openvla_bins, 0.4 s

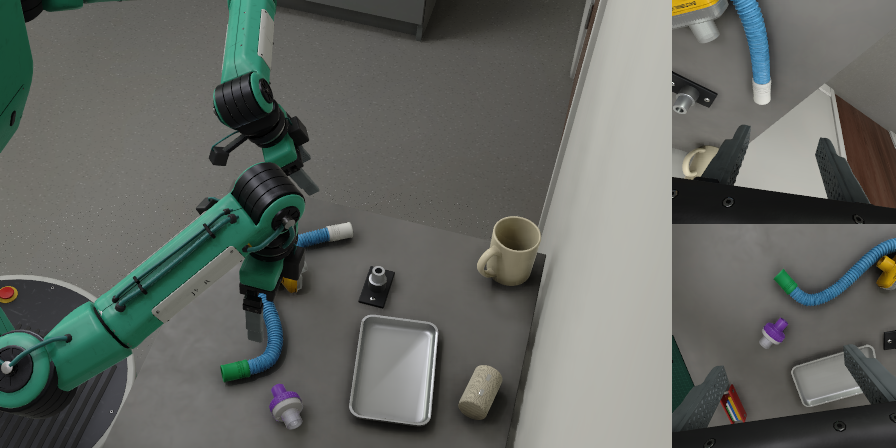R -93 106 1520, -4 66 75, 28 -71 64, 110. L -49 -87 1825, 44 49 75, -21 -76 62, 63. Camera 1455, 4 -66 -75

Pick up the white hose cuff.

128 128 128 128 128 128 255 130 166 141 129 133 107 138
